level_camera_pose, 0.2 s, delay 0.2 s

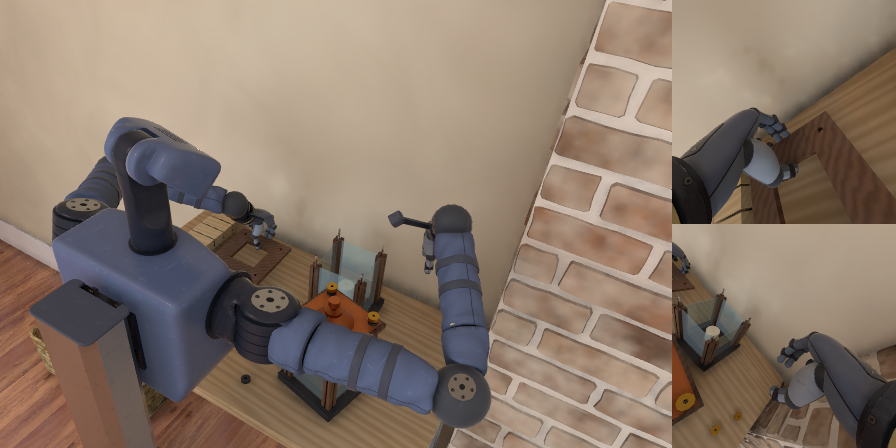R 261 790 922, 1 100 6, 19 -6 98, 38, tips 15 21 124, 24 73 126, 6 74 126, -10 40 66, -21 39 59. L -144 1077 1304, 1 100 2, -48 3 -87, 40, tips 15 -19 124, 23 -74 125, 6 -74 125, -10 -42 57, -21 -38 54. Base. Camera 1994, 4 61 79, 100 -7 0
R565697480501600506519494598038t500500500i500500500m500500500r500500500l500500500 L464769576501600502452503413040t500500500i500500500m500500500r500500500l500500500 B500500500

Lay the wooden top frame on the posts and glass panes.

R566697480501600506519494598038l501500499 L477751570501600501452501412025t504461486i498520495m499518494r500500499l501501500
